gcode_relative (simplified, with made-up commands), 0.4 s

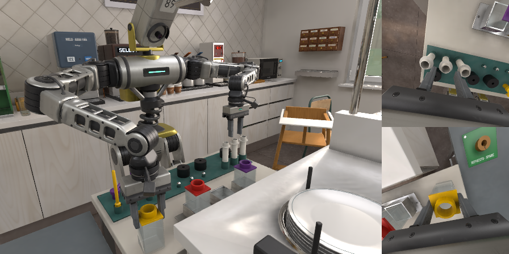R 509 -258 887, 0 0 -100, -10 -99 0, 56. L 318 245 953, 0 0 -100, 1 -100 0, 44. Base. Camera 977 -457 1279, -78 56 -30, 59 81 -2

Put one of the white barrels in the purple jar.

T1 G91 G1 X-0.1 Y0.4 Z23.4 A0.0 B0.0 C0.0 S49.6
